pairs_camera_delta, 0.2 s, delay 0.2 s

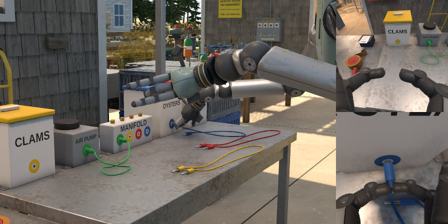R 48 66 2188, -48 62 62, 60 -29 74, 0, tips 0 -10 125, 23 89 140, 0 6 126, -23 89 140. L -46 -40 1281, -84 31 45, 47 -1 88, 22, tips 0 21 129, 23 -99 132, 0 -19 131, -23 -100 131. Base. Camera 1286, 0 -98 -17

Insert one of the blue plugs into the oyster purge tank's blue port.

R: position x=-12 y=-7 z=+7 rotation rx=-0.1 ry=+0.2 rz=+0.7 thumb thumb_x=+0 thumb_y=+17 thumb_z=-10 index index_x=+0 index_y=+1 index_z=-1 middle middle_x=+0 middle_y=-28 middle_z=-21 ring ring_x=+0 ring_y=+1 ring_z=-1 | L: position x=-2 y=+1 z=+1 rotation rx=+0.0 ry=+0.0 rz=-0.1 thumb thumb_x=+0 thumb_y=+0 thumb_z=+0 index index_x=+0 index_y=-4 index_z=-4 middle middle_x=+0 middle_y=-1 middle_z=+0 ring ring_x=+0 ring_y=-3 ring_z=-3 | base forward=+0 left=+0 turn_left=+0.0
